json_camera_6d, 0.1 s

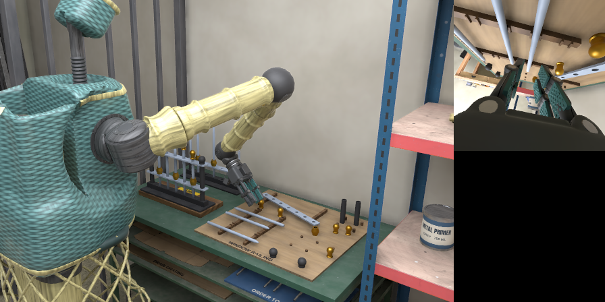R 110 189 1931, 51 82 -26, 71 -23 66, 30. Base. Camera 915, 0 -94 -33
{"arm": {"position": [0.110, 0.189, 1.931], "rotation": [-0.485, 0.524, 0.700, 0.713, -0.227, 0.663], "gripper": 0.030}, "base": [0.000, 0.000, 0.000]}

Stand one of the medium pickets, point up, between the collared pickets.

{"arm": {"position": [0.120, 0.199, 1.918], "rotation": [-0.470, 0.597, 0.650, 0.664, -0.247, 0.706], "gripper": 0.030}, "base": [0.000, 0.000, 0.000]}
